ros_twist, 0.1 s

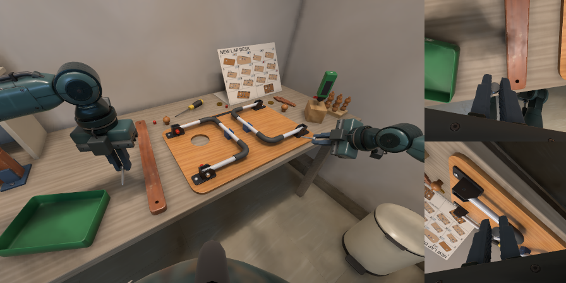R 568 -372 86, 72 31 -62, -69 29 -66, 12. L 398 227 141, 0 -1 -100, 12 -99 1, 12. Base. Head 0 40. Camera 114 0 458, 77 0 -64, 0 -100 0

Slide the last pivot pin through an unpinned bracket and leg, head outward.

right_twist: {linear: {x: 0.054, y: -0.058, z: -0.021}, angular: {x: 0.58, y: 0.15, z: -0.38}}
right_gripper: {position: 0.000}
left_twist: {linear: {x: 0.000, y: 0.000, z: 0.000}, angular: {x: 0.00, y: 0.00, z: 0.00}}
left_gripper: {position: 0.000}
cmd_vel: {linear: {x: 0.000, y: 0.000}, angular: {z: 0.00}}
head: {pan: 0.00, tilt: 0.00}
